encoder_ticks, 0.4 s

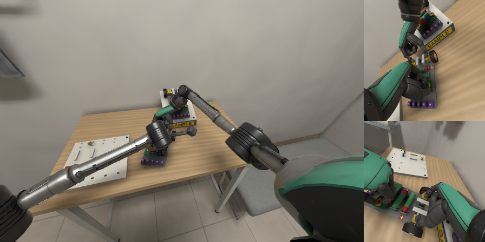R joints 60 24 -36 55 82 -83 -41, 581 -150 901, -29 17 -94, 51 86 0, 37, tips 16 11 124, 15 83 125, 6 43 75, -10 40 66, -21 39 59. L joints 68 8 -81 95 28 -85 73, 464 -121 902, 0 -1 -100, -99 16 0, 6, tips 16 -32 124, 15 -63 125, 7 -44 72, -10 -40 65, -22 -39 59. Torso joints 280. Base. Head -24 34. Camera 117 -36 1346, 70 -34 -63, -41 -91 4
2726,2325,1638,2668,2978,1100,1579,37,16,11,124,15,83,125,6,43,75,-10,40,66,-21,39,59,2818,2141,1130,3129,2367,1077,2883,6,16,-32,124,15,-63,125,7,-44,72,-10,-40,65,-22,-39,59,280,0,0,2048,1775,2440

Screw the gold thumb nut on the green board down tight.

2719,2323,1640,2660,2981,1108,1567,34,12,13,125,15,82,126,6,43,75,-10,41,66,-21,39,59,2830,2160,1124,3136,2395,1126,2816,0,17,-46,120,17,-50,121,7,-44,68,-10,-41,60,-21,-40,56,280,0,0,2048,1776,2440
